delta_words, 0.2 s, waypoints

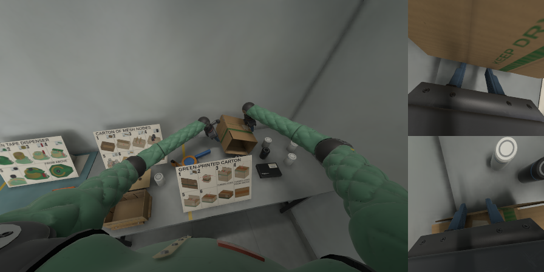R 368 750 772, 32 95 7, 21 1 -98, 44. L 105 803 716, 51 85 11, 20 0 -98, 44. Base. Camera 1674, 0 74 68, 100 0 0

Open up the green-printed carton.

R left 23 down 8 near 4 tipnear 2 tipleft 11 L right 26 up 34 away 6 tipaway 0 B500500500
